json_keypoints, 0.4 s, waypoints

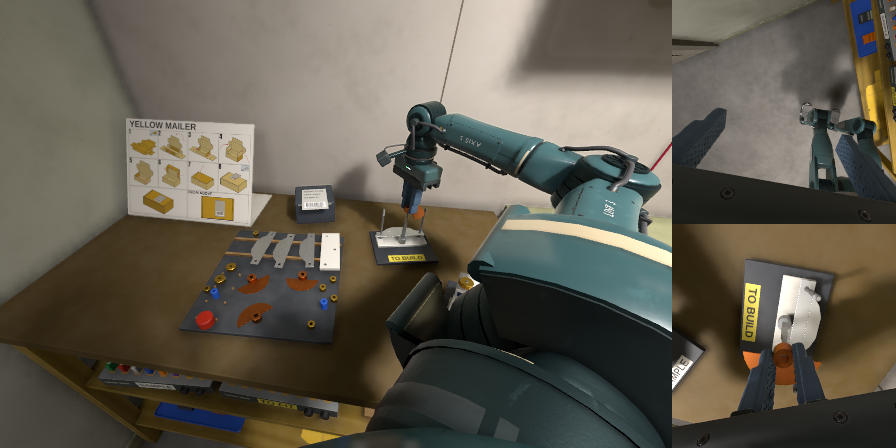R 321 -598 136, -1 1 -100, 92 -38 -1, 18. L 402 420 359, 0 0 -100, 0 -100 0, 110. Base. Head -48 37. Camera 87 -65 496, 53 -59 -60, -74 -67 0
{"right": {"points": [322.1, -599.0, 256.5, 303.5, -590.9, 136.6, 338.9, -605.5, 136.3]}, "left": {"points": [402.4, 420.4, 478.7, 402.4, 355.4, 358.8, 402.4, 485.4, 358.7]}, "base": [0.0, 0.0, 0.000], "head": [-0.838, 0.645]}

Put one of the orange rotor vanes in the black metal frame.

{"right": {"points": [321.6, -597.8, 226.3, 307.7, -592.6, 106.3, 335.5, -603.8, 106.3]}, "left": {"points": [402.4, 420.5, 478.6, 402.4, 355.5, 358.6, 402.4, 485.5, 358.6]}, "base": [0.1, 0.1, 0.000]}
